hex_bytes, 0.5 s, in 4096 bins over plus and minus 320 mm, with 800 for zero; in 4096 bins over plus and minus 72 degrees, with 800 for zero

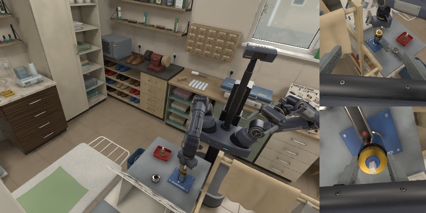R 223 877 618, 0 100 0, 63 0 -78, 48. L 569 565 689, -80 53 -29, -34 0 94, 110. Base. Camera 993, 5 58 81, 100 -9 0

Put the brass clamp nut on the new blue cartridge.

8028048008007F8B02A5F800800800800800800000800800800
